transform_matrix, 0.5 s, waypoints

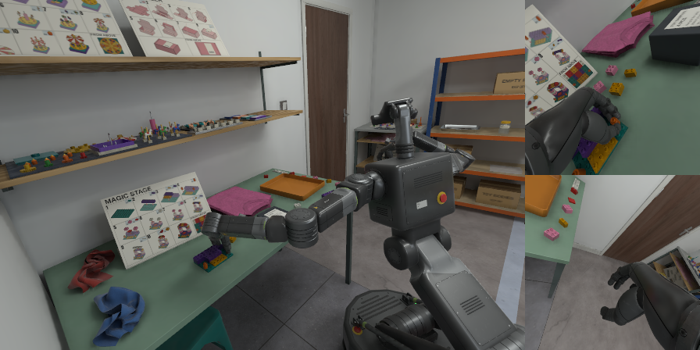R 448 -301 134, 0 0 -100, 100 0 0, 44, tips 15 17 125, 24 76 125, 6 76 125, -10 40 66, -21 39 60. L 248 722 26, 3 -15 -99, -100 5 -4, 7, tips 15 -34 124, 24 -54 125, 6 -58 125, -10 -43 56, -22 -42 51. Base. Camera -637 842 648, 89 -30 -34, -35 -93 -9
right matrix: 0.002 1.000 0.004 0.448 1.000 -0.002 -0.002 -0.301 -0.002 0.004 -1.000 0.134; gripper: 0.044; thumb: 0.015 0.017 0.125; index: 0.024 0.076 0.125; middle: 0.006 0.076 0.125; ring: -0.010 0.040 0.066; little: -0.021 0.039 0.060
left matrix: -0.054 -0.998 0.031 0.248 -0.987 0.049 -0.152 0.722 0.150 -0.039 -0.988 0.026; gripper: 0.007; thumb: 0.015 -0.034 0.124; index: 0.024 -0.054 0.125; middle: 0.006 -0.058 0.125; ring: -0.010 -0.043 0.056; little: -0.022 -0.042 0.051
base: 0.000 0.000 0.000

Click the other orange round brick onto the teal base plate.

right matrix: 0.002 1.000 0.002 0.449 1.000 -0.002 -0.002 -0.300 -0.002 0.002 -1.000 0.134; index: 0.023 0.076 0.125; little: -0.021 0.039 0.059
left matrix: -0.054 -0.998 0.028 0.248 -0.987 0.049 -0.152 0.722 0.150 -0.036 -0.988 0.027; gripper: 0.009; thumb: 0.015 -0.032 0.124; middle: 0.005 -0.059 0.126; ring: -0.011 -0.043 0.056; little: -0.021 -0.042 0.051
